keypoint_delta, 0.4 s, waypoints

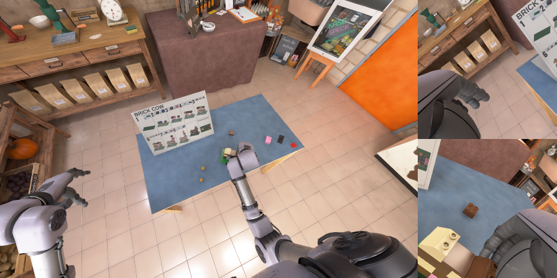R 173 745 300, -1 100 1, 23 0 97, 28, tips 15 26 124, 23 69 125, 5 69 125, -12 43 56, -28 40 51. L -457 535 80, 0 100 0, 39 0 -92, 96, tips 15 12 123, 26 -105 124, 5 -106 125, -16 -106 122, -40 -102 103. Base. Head -23 62. Camera 842, 0 88 47, 100 0 0

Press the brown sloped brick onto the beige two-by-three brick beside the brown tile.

R500494500498500492502500507t500494500i501506500m500506500r500500502l500500501 L500500500 E501500
